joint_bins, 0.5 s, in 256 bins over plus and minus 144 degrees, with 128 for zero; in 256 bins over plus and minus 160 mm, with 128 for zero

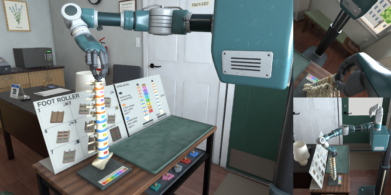R joints 94 -12 -89 38 123 -115 -123, 510 140 406, 0 1 -100, -100 0 0, 20, tips 15 29 124, 24 64 125, 6 65 125, -10 41 64, -21 39 58. Torso joints 826. Base. Camera -90 606 522, 61 -75 -27, -78 -63 -1

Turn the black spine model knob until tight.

127 140 130 144 132 146 157 13 128 128 128 128 128 128 128 128 128 128 128 125 128 128 126 127 128 128 128
